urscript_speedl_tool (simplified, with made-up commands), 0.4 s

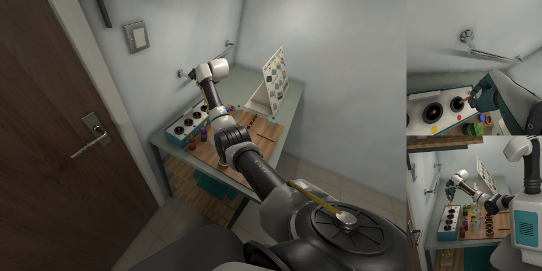R 22 460 710, -2 100 9, -22 -9 97, 0, tips 15 38 124, 16 56 126, 7 45 64, -10 42 57, -22 42 52. Base. Head -28 45. Camera 623, 2 74 67, 100 -2 0

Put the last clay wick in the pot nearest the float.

speedl(in_tool([0.001, -0.006, 0.100, 0.00, 0.00, 0.00]), a=5)
rq_move(255)
set_thumb([0.000, 0.000, 0.000])
set_index([0.000, 0.000, 0.000])
set_middle([0.000, 0.000, 0.000])
set_ring([0.000, 0.000, 0.000])
set_little([0.000, 0.000, 0.000])
set_base([0.000, 0.000, 0.000])
set_head([0.00, 0.00])
